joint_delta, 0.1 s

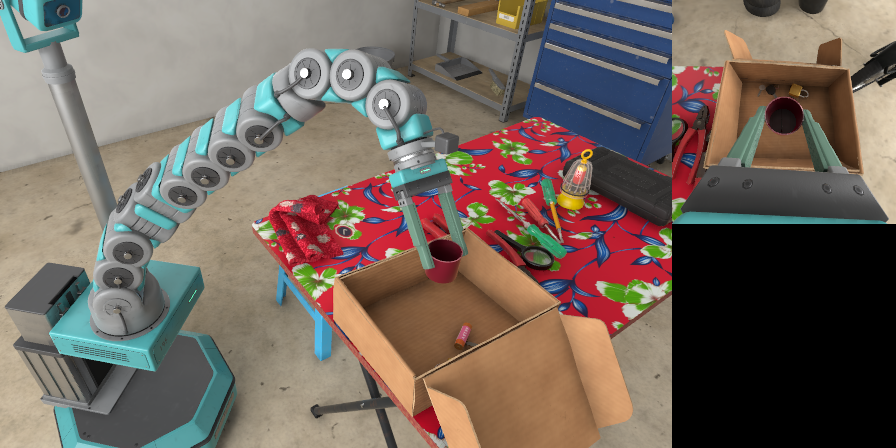R joints -25 15 10 1 -49 33 -141, 745 -112 877, 41 -51 -75, -78 -63 0, 51. Torso joints 204. Camera 701 -690 1372, -16 77 -62, 98 20 0

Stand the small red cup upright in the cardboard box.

R493493505513490492523495
